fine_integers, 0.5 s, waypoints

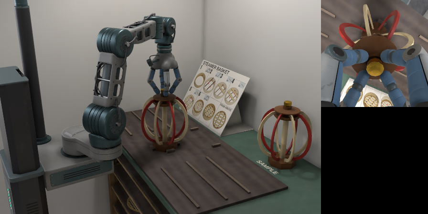R 430 -3 271, -1 0 -100, 35 94 -1, 36, tips 0 -28 158, 28 0 157, 0 28 157, -27 0 158. Base. Camera -318 -1316 753, 46 82 -35, 87 -49 -2
43027,-349,27119,-5534,-30827,66,3641,0,-2762,15772,2763,0,15714,0,2779,15737,-2743,0,15757,0,0,0

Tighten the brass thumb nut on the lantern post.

42982,-357,27184,11357,-29205,71,3627,0,-2724,15723,2773,0,15709,0,2789,15732,-2718,0,15751,3,0,-3
